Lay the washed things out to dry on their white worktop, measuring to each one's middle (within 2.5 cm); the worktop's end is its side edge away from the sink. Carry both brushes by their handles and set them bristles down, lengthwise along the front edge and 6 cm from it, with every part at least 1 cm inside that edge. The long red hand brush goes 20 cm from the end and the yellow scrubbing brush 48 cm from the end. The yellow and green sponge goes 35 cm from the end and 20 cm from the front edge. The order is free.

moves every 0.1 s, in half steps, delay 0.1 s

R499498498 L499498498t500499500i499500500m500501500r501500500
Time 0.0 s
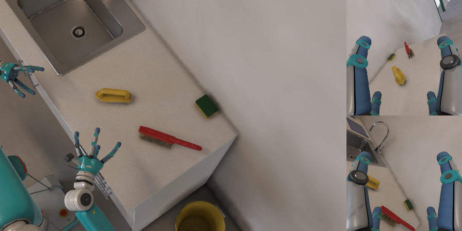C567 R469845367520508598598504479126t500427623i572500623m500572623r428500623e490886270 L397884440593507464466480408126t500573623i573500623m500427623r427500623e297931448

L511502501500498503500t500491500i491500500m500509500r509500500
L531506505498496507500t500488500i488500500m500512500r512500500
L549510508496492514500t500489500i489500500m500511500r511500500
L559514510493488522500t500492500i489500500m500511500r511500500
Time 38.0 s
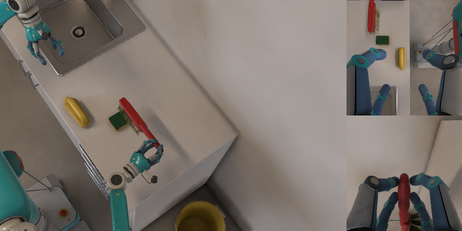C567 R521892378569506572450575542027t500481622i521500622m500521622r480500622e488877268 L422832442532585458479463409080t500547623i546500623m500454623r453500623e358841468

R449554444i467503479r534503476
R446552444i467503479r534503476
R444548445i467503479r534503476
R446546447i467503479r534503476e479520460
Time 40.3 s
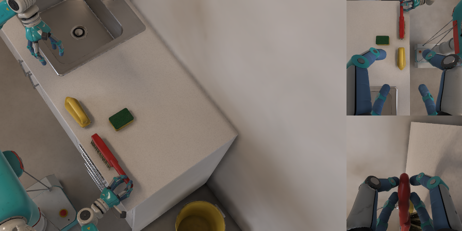C567 R494925352569506572449575542027t500481622i521500622m500521622r480500622e475895249 L422832442532585458479463409080t500547623i546500623m500454623r453500623e358841468

R499496498501500502500i467504479r534503475
Ri467504479r534503475
Ri467504479r534503475
Ri467504479r534503475
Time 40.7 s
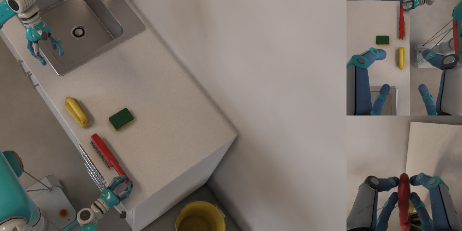C567 R494925352569507572449575542027t500481622i521500622m500521622r480500622e475895249 L422832442532585458479463409080t500547623i546500623m500454623r453500623e358841468

Ri467504479r534503475
Ri467504479r534503475
R499496498499500498500t500516492i476502487m500473484r526502485
Rt500505498i492501497m500491497r508501497
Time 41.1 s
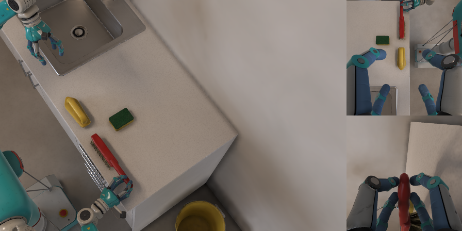C567 R494925352569507572449575542027t500481622i521500622m500521622r480500622e475895249 L422832442532585458479463409080t500547623i546500623m500454623r453500623e358841468

Rt500499500i501500500m500501500r499500500
Rt500498500i501500500m500502500r498500500
Rt500497500i502500500m500503500r497500500
Rt500496500i503500500m500504500r496500500
Rt500487500i512500500m500513500r487500500
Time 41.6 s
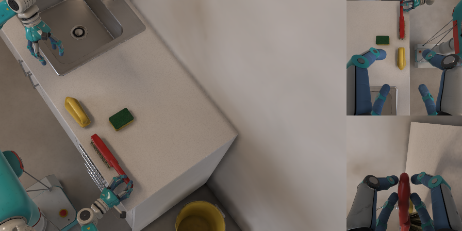C567 R494925352569507572449576542033t500477623i524500623m500524623r477500623e475895249 L422832442532585458479463409080t500547623i546500623m500454623r453500623e358841468

Rt500487500i514500500m500513500r487500500
Rt500491500i510500500m500508500r491500500
Ri503500500
hold
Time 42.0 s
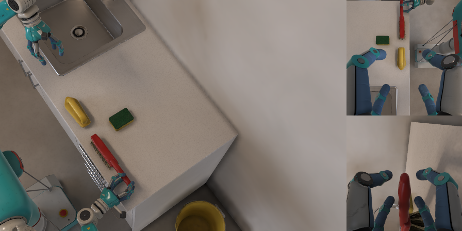C567 R494925352569507572449576542058t500465623i536500623m500536623r465500623e475895249 L421832441532585458479463409080t500547623i546500623m500454623r453500623e358841468

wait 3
R500498500
R500500500
hold
hold
R497496497t500499500i501500500m500501500r499500500
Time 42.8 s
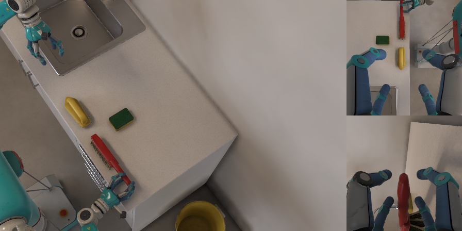C567 R494925352569507572449576542058t500464623i536500623m500536623r464500623e475895249 L421832442532585458479463409080t500547623i546500623m500454623r453500623e358841468

R492496488
R486496475
R477494459
R477486443t500496500i505500500m500505500r495500500
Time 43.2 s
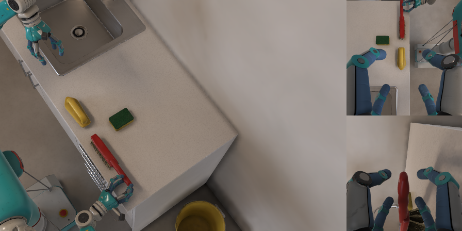C567 R492925349569507572449576541060t500463623i537500623m500537623r464500623e474894247 L422832442532585458479463409080t500547623i546500623m500454623r453500623e358841468

R499468432t500487500i513500500m500513500r487500500
R525450428t500488500i512500500m500512500
R542440429
R546440431
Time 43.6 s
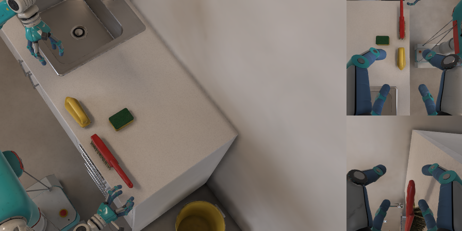C567 R493917334569507572449575542082t500452623i547500623m500547623r453500623e471881235 L421831441532585458479463409080t500547623i546500623m500454623r453500623e358841468

R543444439
R538450446
R530460458
R521472469
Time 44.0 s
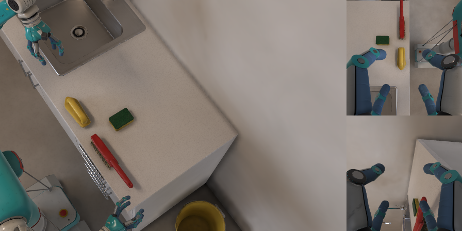C567 R502906322569507572449576541085t500451623i549500623m500549623r451500623e465858227 L421832441532585458479463409080t500547623i546500623m500454623r453500623e358841468

R511484482
R505492493
hold
hold
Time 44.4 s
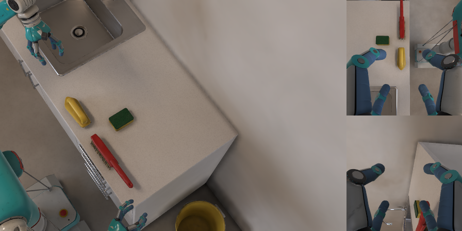C567 R505904319569506572449575542085t500451623i549500623m500549623r451500623e463851226 L421832441532585458479463409080t500547623i546500623m500454623r453500623e358841468

hold
hold
hold
hold
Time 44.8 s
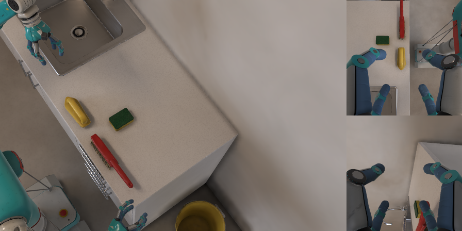C567 R505904319569506572449576542085t500451623i549500623m500549623r451500623e463851226 L421832441532585458479463409080t500547623i546500623m500454623r453500623e358841468

hold
hold
hold
hold
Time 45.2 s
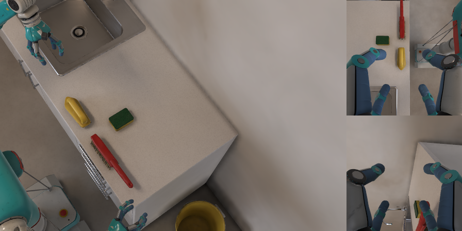C567 R505904319569506572449576542085t500451623i549500623m500549623r451500623e463851226 L421832441532585458479463409080t500547623i546500623m500454623r453500623e358841468

done
